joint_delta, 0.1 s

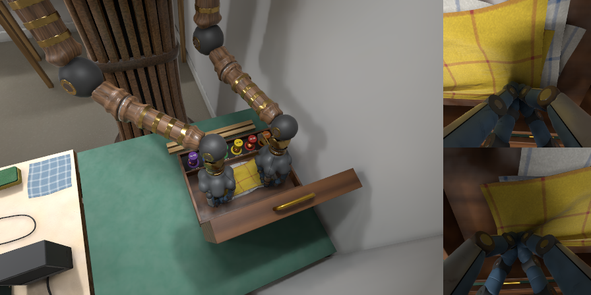R joints -17 19 -32 69 1 -73 3, 604 139 40, 25 5 -97, 68 71 21, 2, tips 0 -9 179, 8 0 180, -3 12 181, -13 4 178. L joints -25 2 41 89 6 -77 -62, 603 343 40, 24 -6 -97, -68 70 -22, 0, tips 0 9 180, 10 2 184, -3 -8 183, -14 -1 178. Torso joints 606. Camera 839 -25 922, -43 25 -87, 35 93 9

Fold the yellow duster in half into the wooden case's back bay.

R501497500503498501500498t500537470i450501451m503447450r546496459 L499498499500499505502500t500461469i438498446m503560447r546501459
